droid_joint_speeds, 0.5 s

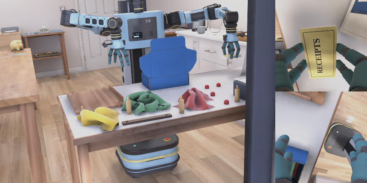R joints 128 62 -123 122 -75 82 33, 398 -237 142, 0 0 -100, -93 -36 0, 112, tips 19 -66 131, 19 66 131, -19 66 131, -19 -66 131. L joints 119 72 -122 92 -82 86 17, 472 430 117, 0 0 -100, 100 0 0, 52, tips 19 32 130, 19 -36 131, -19 -33 131, -19 35 131. Torso joints 590. Base. Camera 2154 -608 491, -93 25 -28, 28 96 -7

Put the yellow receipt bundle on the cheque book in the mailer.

[0.00, 0.00, 0.00, 0.00, 0.00, 0.00, 0.00, 0.00, 0.000, 0.000, 0.000, 0.000, 0.000, 0.000, 0.000, 0.000, 0.000, 0.000, 0.000, 0.000, -0.07, -0.26, 0.09, 0.31, 0.06, -0.09, 0.55, 0.67, 0.000, 0.000, 0.000, 0.000, 0.000, 0.000, 0.000, 0.000, 0.000, 0.000, 0.000, 0.000, 0.000, 0.000, 0.000, 0.000]
